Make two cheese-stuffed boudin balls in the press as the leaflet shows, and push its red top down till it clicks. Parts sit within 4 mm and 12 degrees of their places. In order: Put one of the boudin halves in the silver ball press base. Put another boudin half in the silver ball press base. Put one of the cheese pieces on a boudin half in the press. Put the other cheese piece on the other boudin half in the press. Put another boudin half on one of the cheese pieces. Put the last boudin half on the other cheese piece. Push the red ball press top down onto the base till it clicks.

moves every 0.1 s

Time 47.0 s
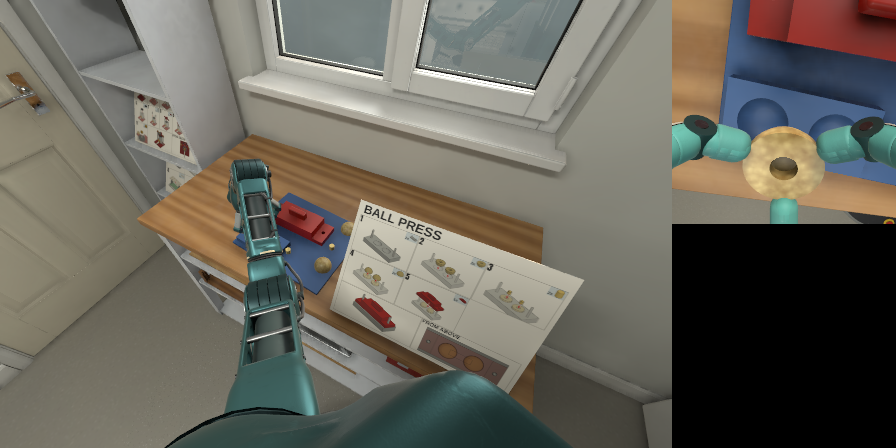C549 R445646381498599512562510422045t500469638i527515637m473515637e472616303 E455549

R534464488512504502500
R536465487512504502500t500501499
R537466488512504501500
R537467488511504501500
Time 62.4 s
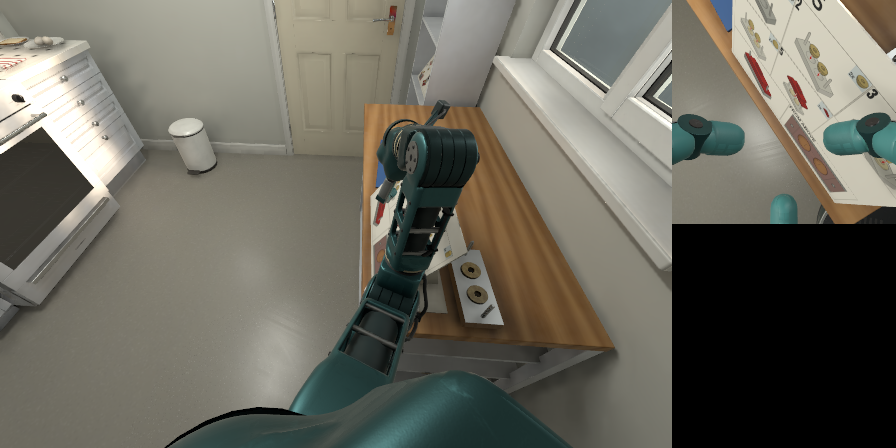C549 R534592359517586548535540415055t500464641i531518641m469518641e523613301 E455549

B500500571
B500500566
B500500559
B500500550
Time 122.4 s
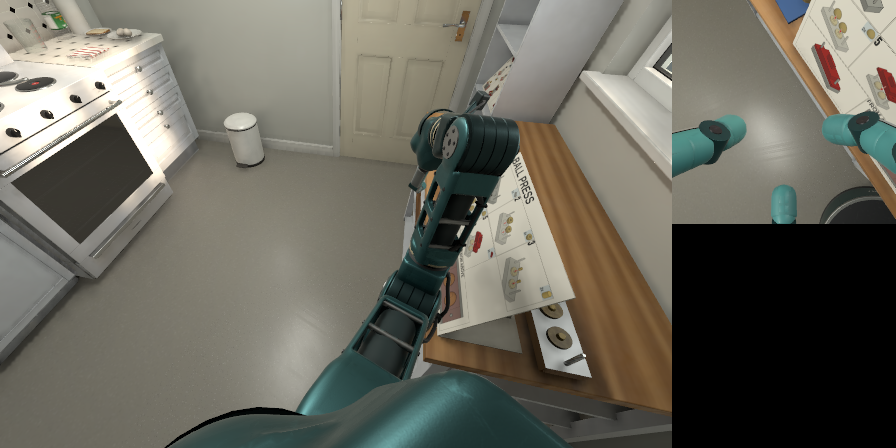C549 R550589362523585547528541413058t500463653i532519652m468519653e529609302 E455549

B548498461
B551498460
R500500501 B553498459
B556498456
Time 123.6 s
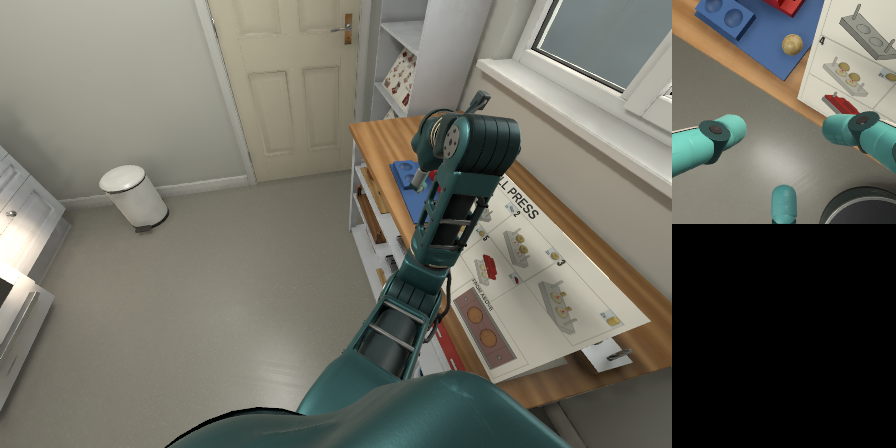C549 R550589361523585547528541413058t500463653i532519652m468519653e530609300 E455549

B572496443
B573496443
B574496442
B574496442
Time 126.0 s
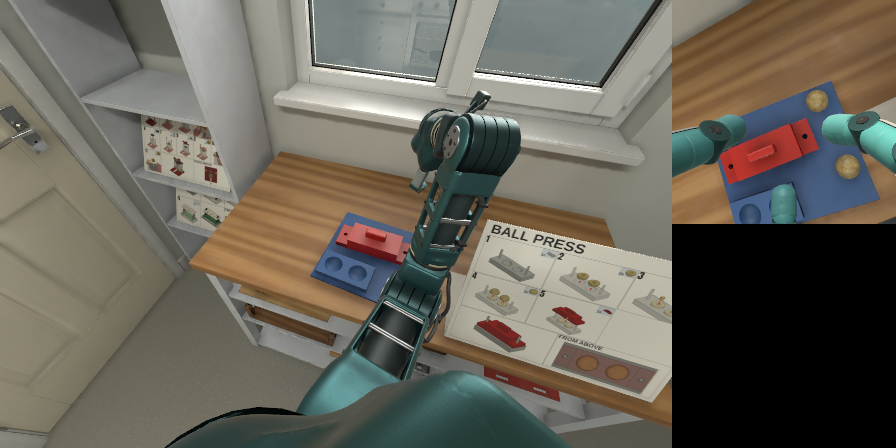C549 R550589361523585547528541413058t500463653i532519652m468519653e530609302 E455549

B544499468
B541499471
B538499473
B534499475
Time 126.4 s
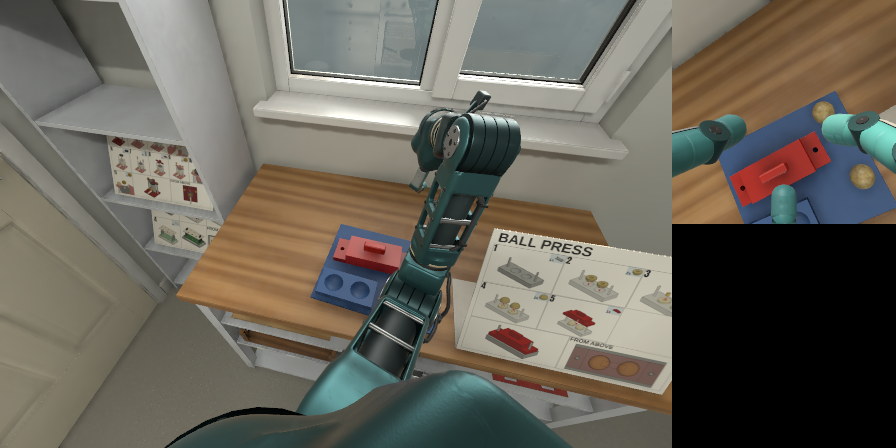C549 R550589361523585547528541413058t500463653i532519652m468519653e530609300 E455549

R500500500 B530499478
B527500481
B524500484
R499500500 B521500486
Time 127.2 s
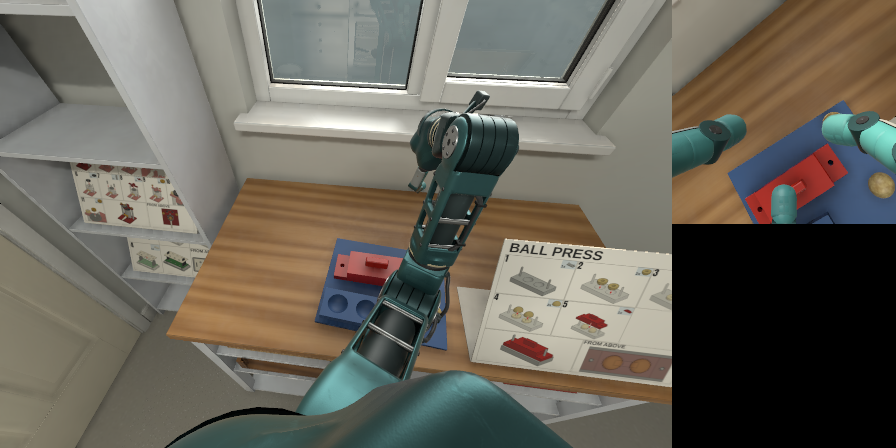C549 R550589362523585547528541413058t500463653i532519652m468519653e530609300 E455549

hold
hold
hold
hold
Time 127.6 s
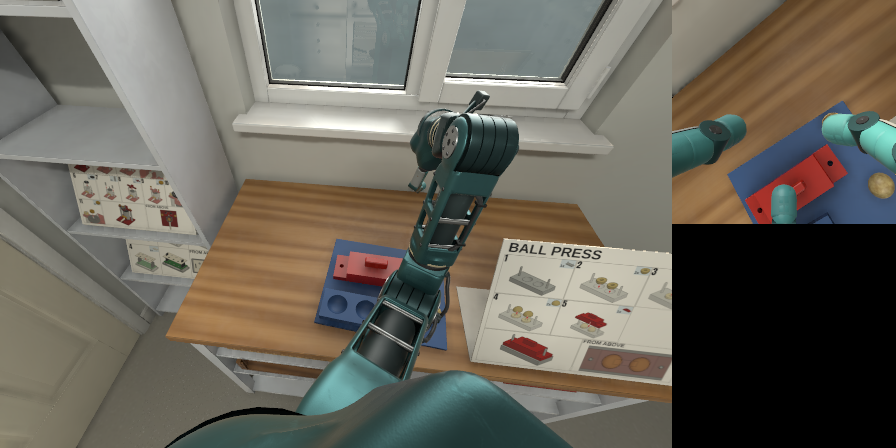C549 R550589362523585547528541413058t500463653i532519652m468519653e530609300 E455549

hold
hold
R503509499499503502500
R506520498497505504500
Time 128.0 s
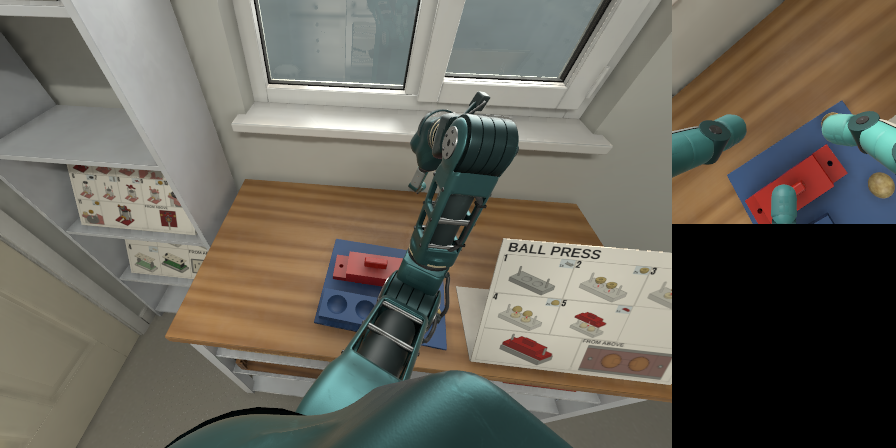C549 R550590362522586546526540412058t500463653i532519652m468519653e530610300 E455549

R510531498495508506500
R512540499494511507500
R513544499493512508500
R513546499492512508500
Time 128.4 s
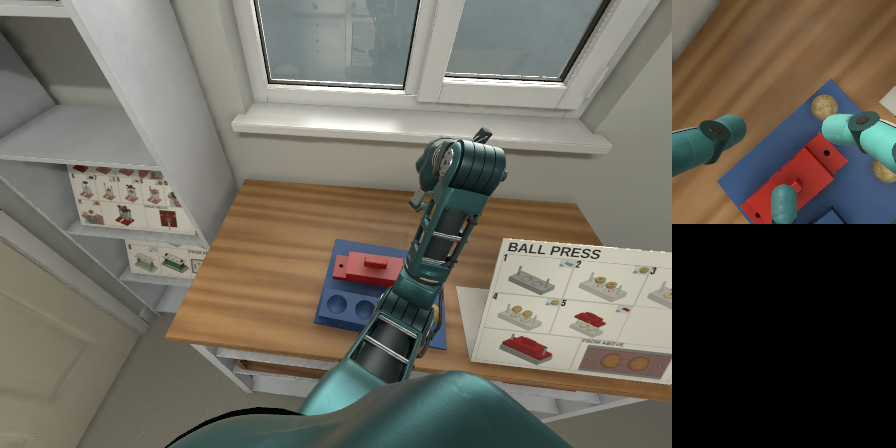C549 R555607361519592535508534406058t500463653i532519652m468519653e528617295 E455549

R513546499492512507500
R512546500492511507500
R512546500492511508500
R512546500491511508500
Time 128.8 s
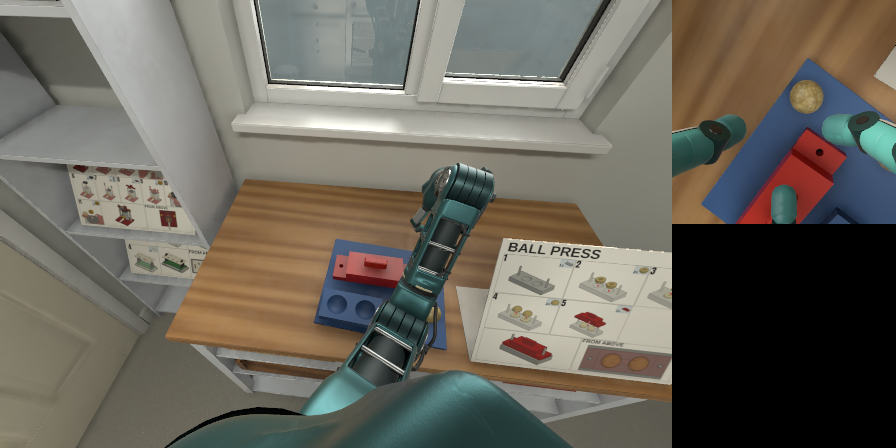C549 R561628360512597520488521403058t500463653i532519652m468519653e526621292 E455549

R511546501491511507500
R510545502491511506500
R507544502492510506500
R505542501493508505500
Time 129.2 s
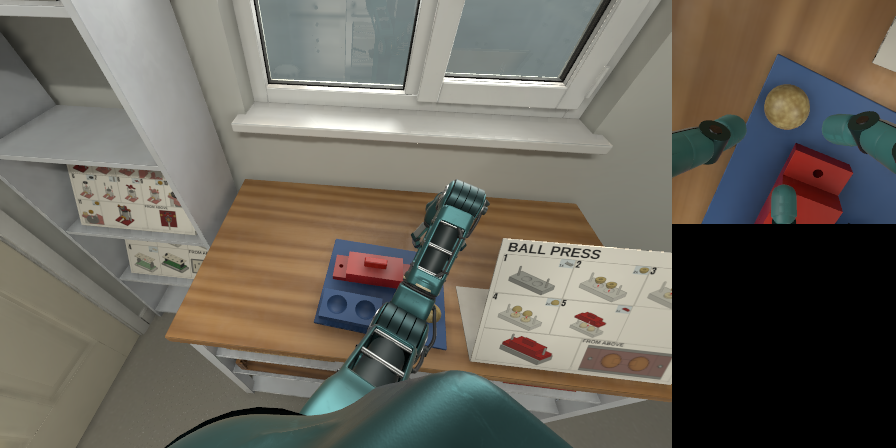C549 R565648360503600505470505405058t500463653i532519652m468519653e526622292 E455549

R503533500495505503500
R501521500498502501500
R501510500
R500503499500500500500
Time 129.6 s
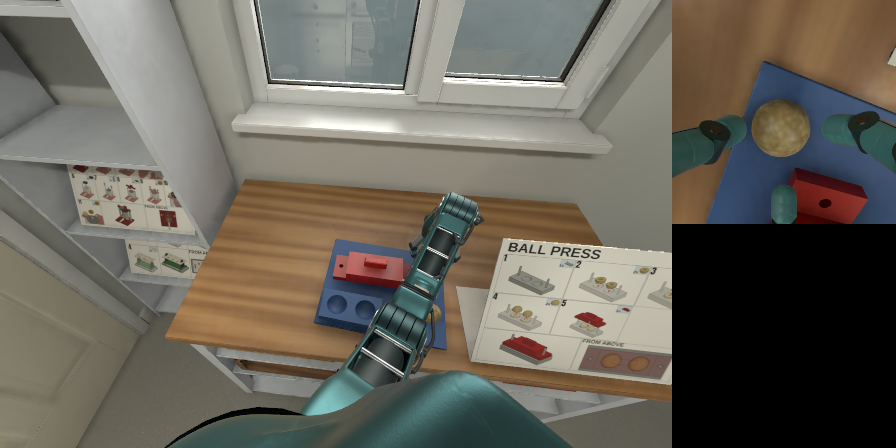C549 R566659360500600499466499406058t500463653i532519652m468519653e526622291 E455549

R500500500
hold
R500501501
R499507501
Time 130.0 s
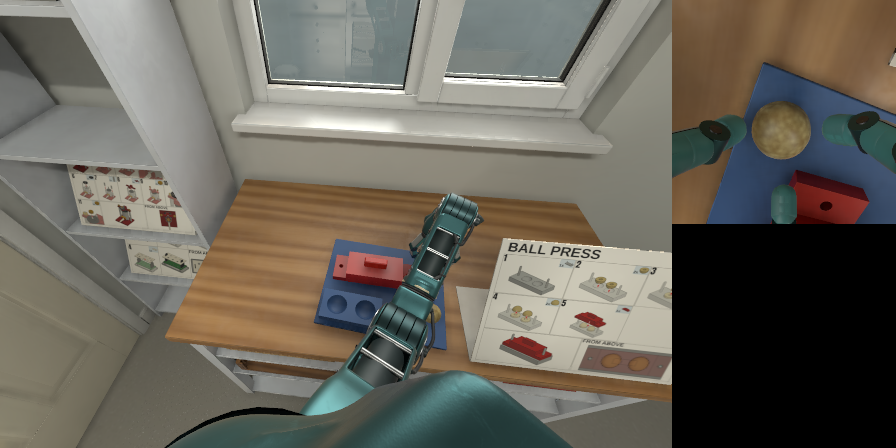C549 R566659360500600500466500406058t500463653i532519652m468519653e526622291 E455549

R499515502
R499519501
R500517500
R500511500
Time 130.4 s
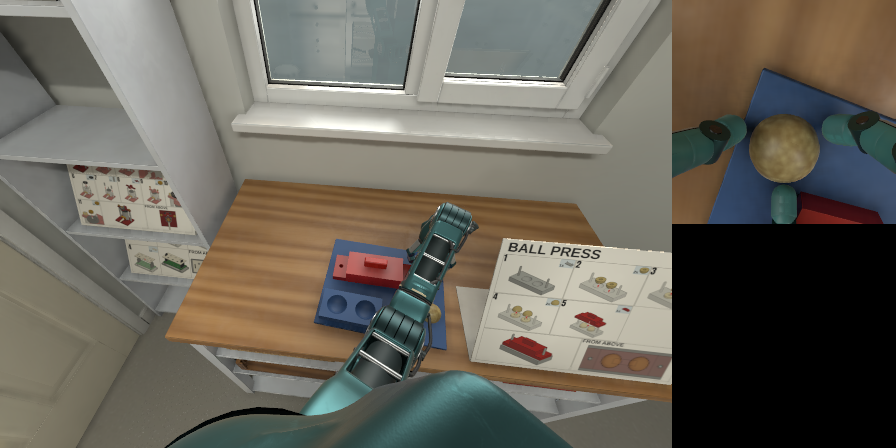C549 R565666361500600499466499406058t500463653i532519652m468519653e525623290 E455549

hold
hold
R499501500
Rt500506500i495497500m505497500
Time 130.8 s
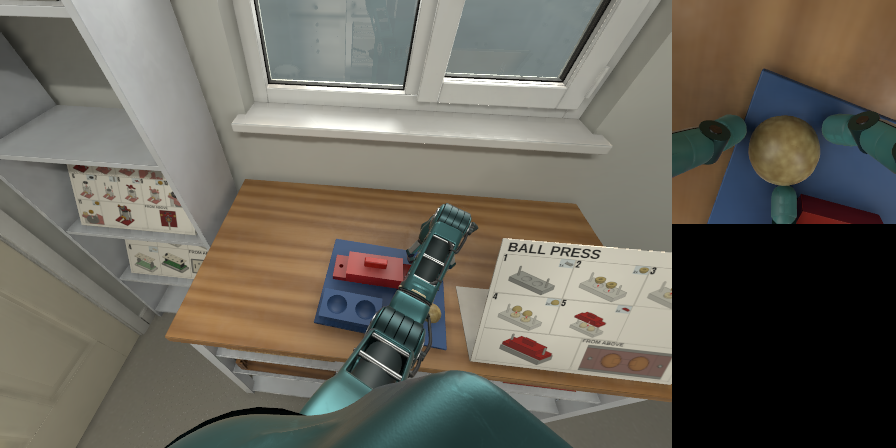C549 R565667361500600500466499406058t500463653i532519652m468518652e525624290 E455549

Rt500511500i491495500m509495500
Rt500503499i497498499m504498499
Rt500505498i493496498m510494497
R501501500t500504498i493496498m506497498
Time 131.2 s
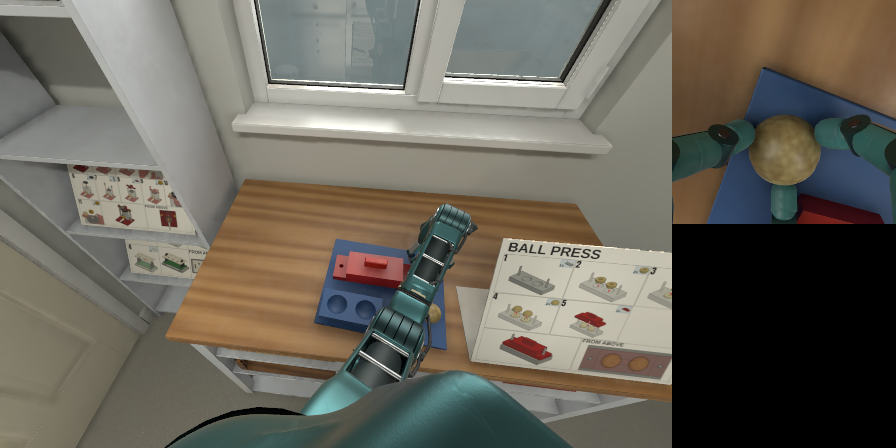C549 R565667361500600500466499406045t500470652i527516652m474515652e525624290 E455549

Rt500506499
R501500500i493496498
Ri494496498
Ri494495498
Rt500504499i494495498m505497499
hold
R500496500i494495498
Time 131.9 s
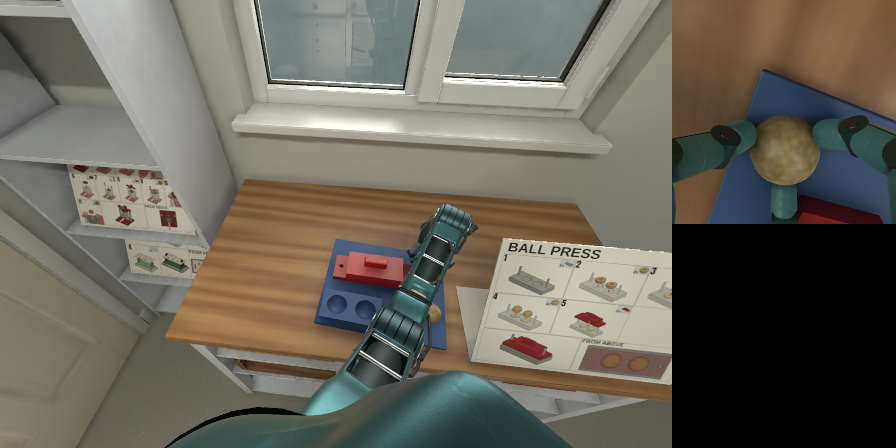C549 R565667361500600500466499406043t500471652i527515652m474515652e525624290 E455549

R500488500i494495498
R500476501502499499500i494495498
R499467501504497497500i494495498
R498460504505493495500i495494498
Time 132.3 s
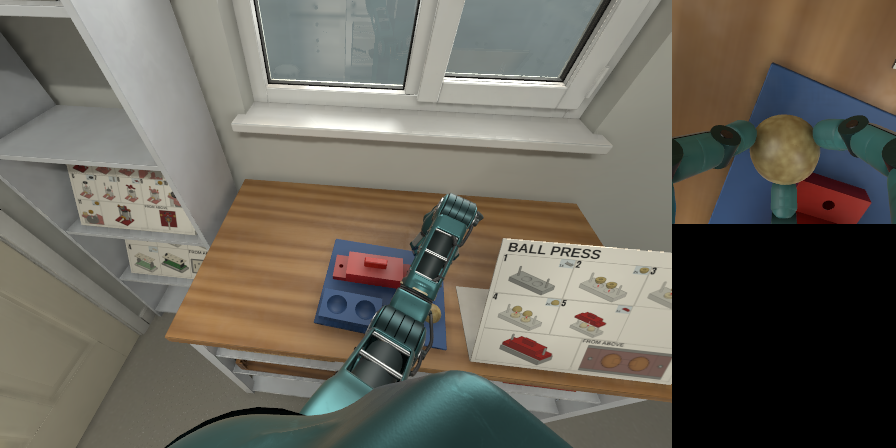C549 R565655361503600504469504405043t500470652i527515652m474515652e525623291 E455549

R497455508507490494500i495494498
R496452512509489493500i495494498
R495452514510488492500i495494498m504497499
R495452516509488492500i495494498
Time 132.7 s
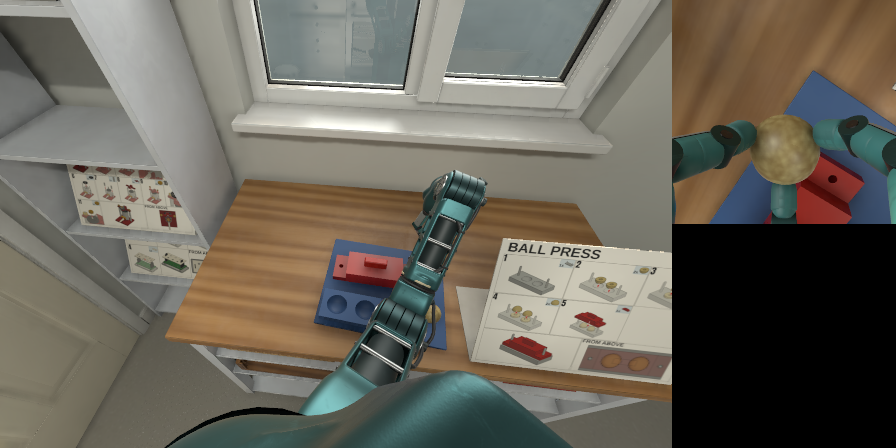C549 R564634367513597519488520403044t500470652i527515652m474515652e526621293 E455549

R495453517508488492500i495494498
R495453518508487492500i495494498
R495454519508486492500i495494498
R495454520508486492500i495493498m504498499
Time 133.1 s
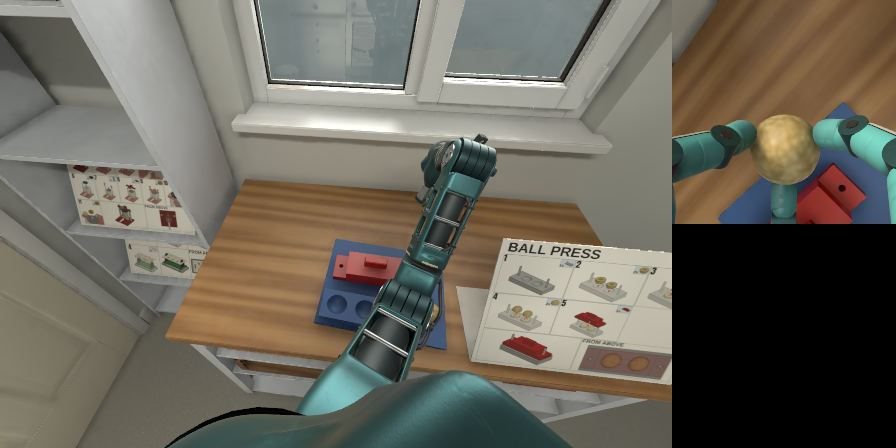C549 R562614376519592534510532406044t500470652i527515652m474515652e528613298 E455549

R495454522507486492500i495493498
R496456522507487492500i495493498
R496458522507487492500i495493498
R497464519505489493500i495493498
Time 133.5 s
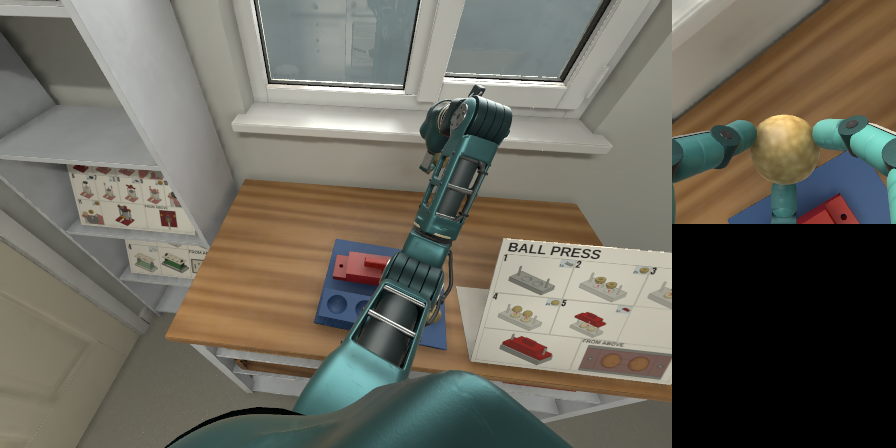C549 R560596385522586545531538413044t500471652i526515652m474515653e530602304 E455549

R498473514504492495500i495493498m503498499
R499484508503495497500i495493498
R500493503i495493498
Ri495493498
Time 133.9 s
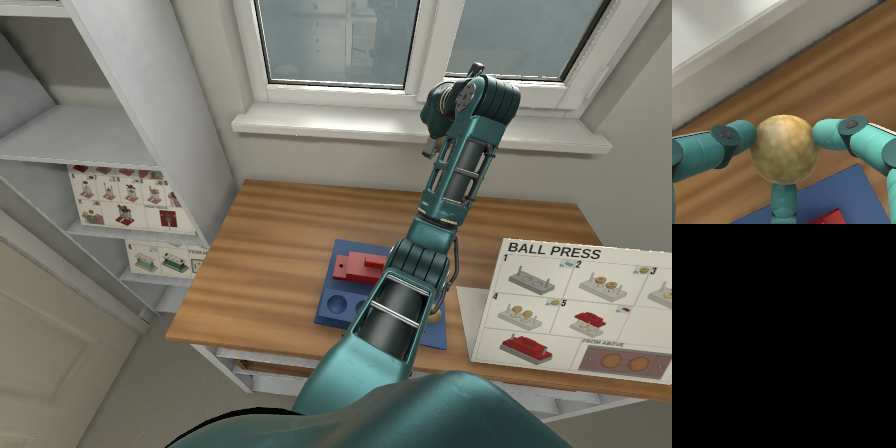C549 R560588389523583550540539417044t500471652i526515652m474515653e531596307 E455549

Ri495493498
Ri495493498m503497499
Rt500505498i495493497
Ri495493497
Ri495493498
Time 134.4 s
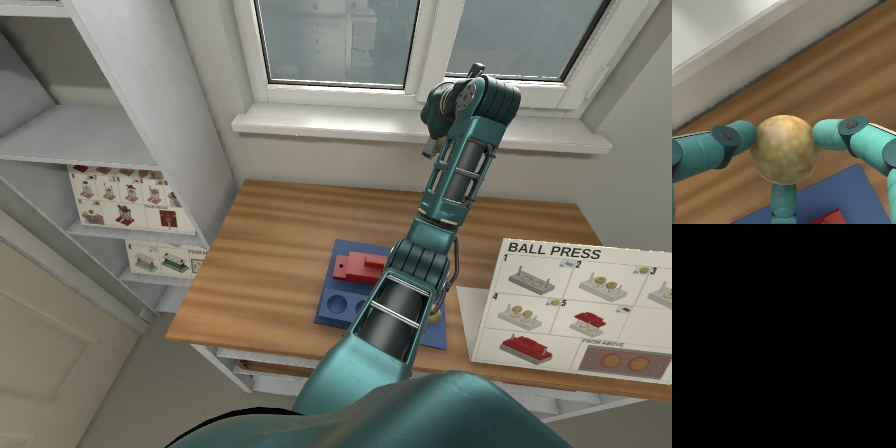C549 R560588389523583551540540417043t500471652i526515652m474515653e531596307 E455549

Ri495493498
Ri495493498
Ri495493498
Ri495493498
Ri495493498
Ri495493498 B499500501
Ri495493498 B496500504
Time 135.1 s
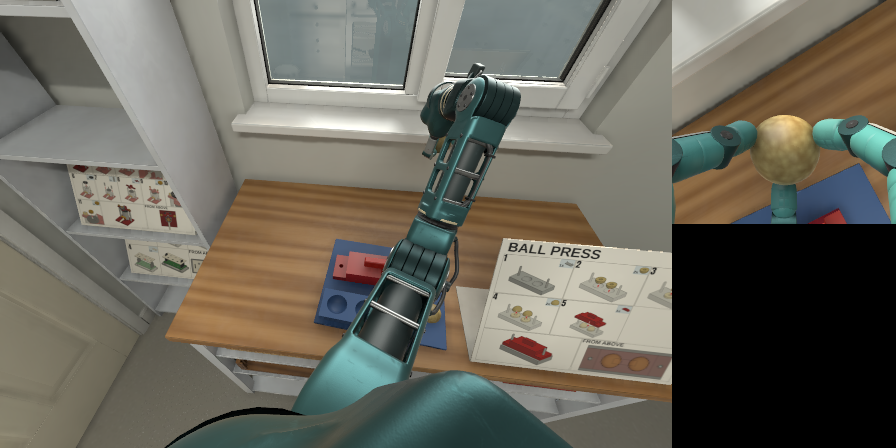C549 R560588389523583550540539417043t500471652i527515652m474515653e531596307 E455549

Ri495493498 B492500507
Ri495493498 B487500510
Ri495493498m504497498 B483500513
Ri495493498m504497498 B479500517
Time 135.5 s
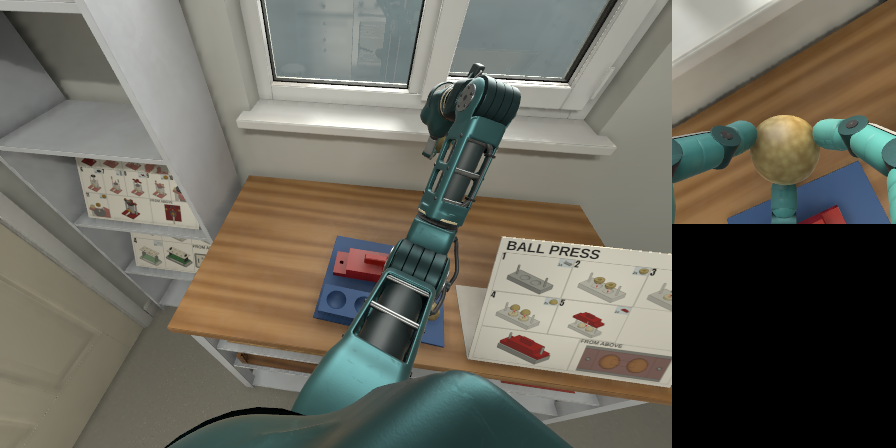C549 R560588389523583550540539417043t500471652i527515652m474515653e531596306 E455549

Ri495493498 B475500521
R499500500i494493498m503497499 B471499524
Ri494493498m503497499 B467499527
Ri494493498m503497499 B462499529
